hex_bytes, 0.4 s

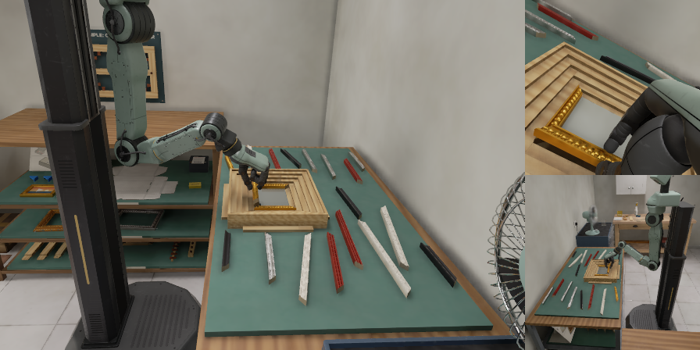R -5 537 1139, 3 98 17, 100 -4 2, 4, tips 20 39 148, 22 71 150, 8 54 76, -14 52 68. Base. Camera 614, 1 40 92, 100 -4 0

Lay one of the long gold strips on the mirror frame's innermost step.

7E07F086F90D7E1849FFF800800800800800800800800800800800800800800800
